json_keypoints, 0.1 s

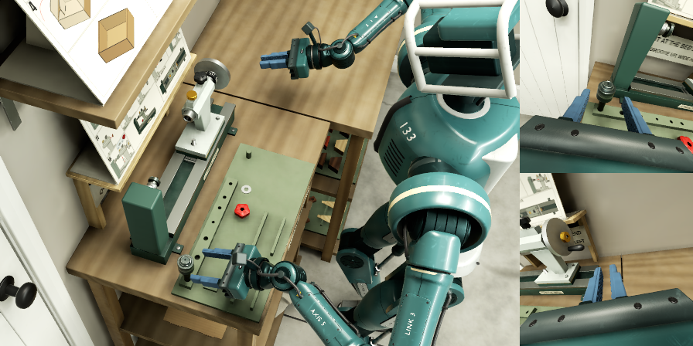R 459 -344 176, 96 4 -29, 4 -100 0, 14. L 493 258 115, 92 -15 -37, -16 -99 0, 58. Base. Camera 305 867 1324, 7 -59 -80, -98 -17 4
{"right": {"points": [344.1, -348.7, 210.9, 458.3, -327.3, 176.5, 459.6, -361.0, 176.4]}, "left": {"points": [383.6, 276.4, 159.7, 487.1, 219.8, 115.0, 499.8, 296.6, 115.0]}, "base": [0.0, 0.0, 0.000]}

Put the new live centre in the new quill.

{"right": {"points": [354.3, -367.3, 200.0, 463.6, -326.2, 168.2, 470.5, -356.1, 168.2]}, "left": {"points": [384.2, 275.4, 157.5, 488.5, 220.3, 112.6, 500.1, 297.4, 112.7]}, "base": [0.0, 0.2, 0.000]}
